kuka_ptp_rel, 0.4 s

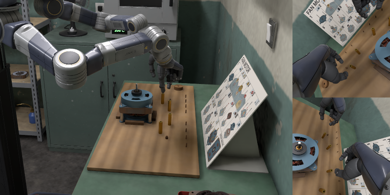R joints 24 74 -71 64 85 -67 -31, 606 -55 168, -1 0 -100, 45 89 -1, 15, tips 15 25 125, 15 68 126, 6 43 74, -10 40 67, -21 39 60. L joints 44 70 -83 92 54 -63 29, 568 144 145, 0 -1 -100, -94 33 0, 17, tips 15 -24 124, 16 -67 125, 6 -44 74, -10 -40 66, -21 -39 60. Torso joints 644. Base. Camera 635 -1278 643, -8 92 -39, 100 9 2

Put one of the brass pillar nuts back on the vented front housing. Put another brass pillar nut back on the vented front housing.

R: PTP_REL {A1 -2.98, A2 -4.43, A3 0.97, A4 -9.34, A5 0.47, A6 2.50, A7 -11.22}
R: GRIP(1.8)
R: SET_thumb({thumb_x 0.9, thumb_y 5.9, thumb_z -2.0})
R: SET_index({index_x 0.6, index_y -7.4, index_z -1.8})
R: SET_middle({middle_x 0.1, middle_y -0.6, middle_z -1.6})
R: SET_ring({ring_x 0.1, ring_y 0.6, ring_z -1.7})
L: PTP_REL {A1 -3.24, A2 -3.10, A3 -1.42, A4 -6.13, A5 -2.88, A6 3.78, A7 -1.45}
L: GRIP(11.3)
L: SET_thumb({thumb_x 0.1, thumb_y -3.6, thumb_z -0.2})
L: SET_index({index_x 0.1, index_y -0.3, index_z 0.3})
L: SET_middle({middle_x 0.1, middle_y 0.1, middle_z 1.0})
L: SET_ring({ring_x -1.0, ring_y 0.0, ring_z 0.0})
L: SET_little({little_x -0.3, little_y 0.6, little_z 0.3})
